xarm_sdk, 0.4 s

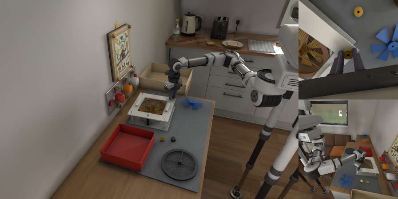R 708 -104 101, 0 0 -100, -54 -84 0, 22. Base. Camera 487 916 798, 29 -77 -57, -94 -34 0
arm.set_servo_cartesian([707.8, -104.3, 101.3, 180.0, -0.3, -32.5])
arm.set_gripper_position(171)
base.move(0.0, 0.0, 0.0)

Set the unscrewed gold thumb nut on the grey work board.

arm.set_servo_cartesian([708.3, -103.3, 103.3, 179.7, -0.2, 12.9])
arm.set_gripper_position(0)
base.move(0.0, -0.1, 0.0)
